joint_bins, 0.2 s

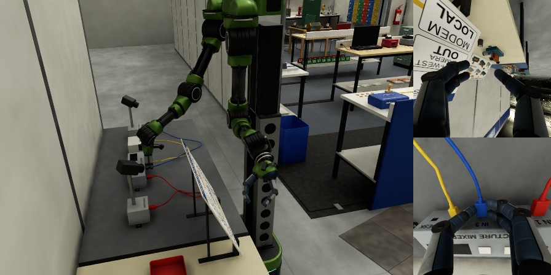R joints -37 33 41 -35 -100 -49, 524 31 51, 4 -7 -100, 2 100 -6, 15, tips 0 -17 145, 12 15 146, -12 14 146. L joints 84 -14 116 -19 -40 -94, 167 696 229, 51 64 -58, -79 62 0, 44, tips 0 31 145, 12 -30 146, -12 -30 147. Torso joints 816. Base. Camera 506 1548 899, -18 -89 -42, -98 21 -3

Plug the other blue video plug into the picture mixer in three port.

128 130 124 126 132 127 0 128 129 127 128 129 129 128 129 129 128 128 128 128 128 128 90 128 128 128 128 128 128 128 128 128 128 128 128 128
